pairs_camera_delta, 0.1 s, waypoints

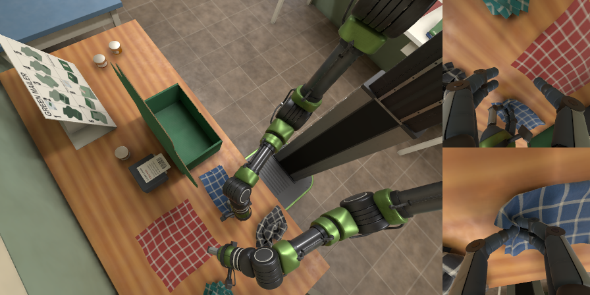R 56 266 893, -15 28 95, -52 -84 16, 0, tips 0 -6 140, 12 8 144, -12 8 144. L 10 375 737, -19 37 91, -96 -27 -9, 59, tips 0 39 146, 12 -37 147, -12 -37 147. Base. Camera 934, 12 -32 -94

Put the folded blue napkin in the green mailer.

R: position x=-4 y=-26 z=-45 rotation rx=+0.0 ry=+0.0 rz=+0.0 thumb thumb_x=+0 thumb_y=+19 thumb_z=-11 index index_x=+0 index_y=-18 index_z=-9 middle middle_x=+0 middle_y=-17 middle_z=-8 | L: position x=+0 y=-1 z=+0 rotation rx=-0.1 ry=+0.4 rz=+0.5 grip=+1 thumb thumb_x=+0 thumb_y=+0 thumb_z=+0 index index_x=+0 index_y=+0 index_z=+0 middle middle_x=+0 middle_y=+0 middle_z=+0 | base forward=+0 left=+0 turn_left=+0.0
